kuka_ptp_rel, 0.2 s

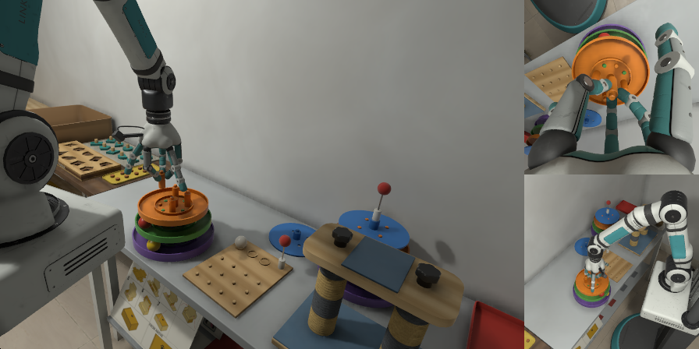R joints -8 13 127 -1 40 12, 462 57 211, 0 -1 -100, 100 -6 0, 12, tips 0 -13 145, 91 -30 145, 9 12 145, -8 11 145, -98 -32 141. Torso joints 746. Base. Camera -172 -459 583, 86 31 -40, 37 -92 9

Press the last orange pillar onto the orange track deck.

PTP_REL {A1 -1.04, A2 4.03, A3 -0.23, A4 0.00, A5 -3.80, A6 1.05}
GRIP(0.2)
